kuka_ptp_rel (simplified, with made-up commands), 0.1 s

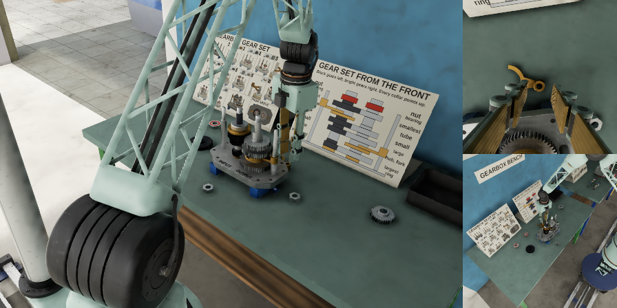R joints -18 46 102 0 33 -146, 775 239 74, -1 -1 -100, -27 -96 1, 43. Torso joints 155. Camera -160 -394 798, 61 57 -55, 69 -73 0

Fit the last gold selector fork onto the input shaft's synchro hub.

PTP_REL {A1 -0.03, A2 0.41, A3 -0.18, A4 -0.24, A5 -0.18, A6 -0.60}
GRIP(43.0)
